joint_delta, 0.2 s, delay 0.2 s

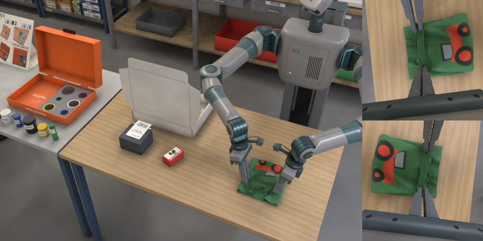R joints 90 19 -91 66 -85 75 -43, 767 -62 843, 9 24 -97, 100 -2 9, 6. L joints 91 20 -95 67 -81 73 -44, 768 75 842, 9 -24 -97, -100 -2 -9, 3. Torso joints 592. Base. Camera 1888 244 2183, -66 -36 -66, -45 89 -3

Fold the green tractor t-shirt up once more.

R499496501488498498492510 L499496501488499498493514 B500500500
